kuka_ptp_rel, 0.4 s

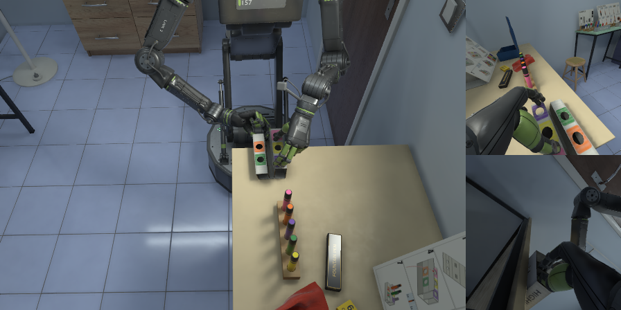R joints 31 36 -89 86 48 43 -93, 428 -7 20, 92 37 8, -38 91 19, 0, tips 13 42 124, 21 53 125, 9 53 125, -10 43 56, -22 42 51. L joints 23 10 -25 101 23 -70 36, 524 28 75, 2 -47 -88, -100 5 -5, 84, tips 16 4 124, 24 -96 126, 8 -94 125, -10 -41 65, -21 -39 59. Torso joints 423. Base. Camera 1172 -109 967, -58 0 -81, 3 100 -3

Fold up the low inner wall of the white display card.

R: PTP_REL {A1 -0.42, A2 -1.37, A3 -0.24, A4 -2.51, A5 -0.94, A6 3.91, A7 2.32}
R: SET_thumb({thumb_x 2.5, thumb_y 0.2, thumb_z 0.3})
R: SET_index({index_x -0.2, index_y 1.2, index_z 0.8})
R: SET_middle({middle_x -0.9, middle_y -0.7, middle_z -0.5})
L: GRIP(83.2)
